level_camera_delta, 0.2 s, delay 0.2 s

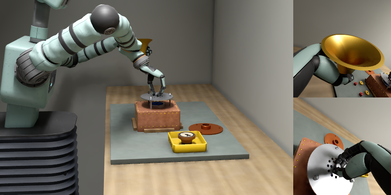R 35 378 1550, 3 100 -1, 91 -3 -42, 7, tips 13 29 104, 20 49 105, 6 48 105. L -23 285 1970, 9 31 -95, -100 0 -9, 28, tips 13 -19 104, 20 -59 105, 6 -60 105. Base. Camera 1363, 0 25 97, 100 1 0

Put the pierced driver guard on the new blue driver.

R500506500500500500493t501507498i499497499m500497499 L500500500500500500485t501487497i500506499m500507498
